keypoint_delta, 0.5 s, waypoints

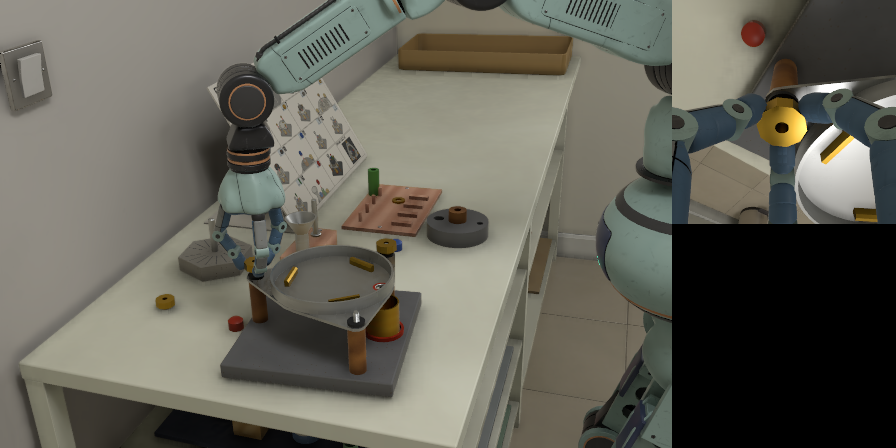R -143 522 1029, -3 100 0, 98 3 -21, 25, tips 0 -21 146, 18 9 145, -18 9 145. Base. Camera 647, -2 41 91, 100 5 0

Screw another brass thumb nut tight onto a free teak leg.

R500502500515500498485500502t500515493i486489492m513490492 B500500500
